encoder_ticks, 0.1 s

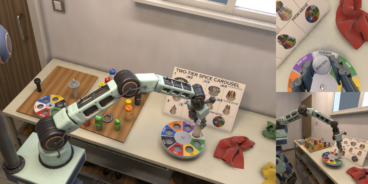R joints 44 58 -15 58 25 47 -30, 516 -565 166, 28 -20 -94, -56 -83 0, 40. Torso joints 406. Base. Camera -556 -506 1302, 70 19 -68, 32 -94 6
2552,2709,1878,2706,2328,2588,1708,40,406,0,0,2048

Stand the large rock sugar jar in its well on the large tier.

2554,2725,1883,2706,2330,2572,1706,32,406,0,0,2048
